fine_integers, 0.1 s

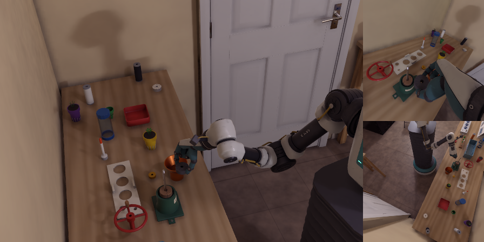R 479 -402 1034, 38 11 -92, 27 -96 0, 26, tips 15 19 124, 15 74 125, 6 45 63, -10 42 56, -22 41 51. Base. Camera 861 545 2097, -29 -71 -64, -91 42 -5
47882,-40248,103357,-29966,-4112,-6212,2559,1509,1915,12394,1467,7436,12521,636,4511,6265,-986,4188,5633,-2167,4137,5129,0,0,0

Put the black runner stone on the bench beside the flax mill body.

45180,-39744,98195,-30021,-3981,-6086,1043,1617,3345,12117,1700,5995,12244,636,4513,6257,-996,4209,5606,-2103,4060,5191,9,17,3
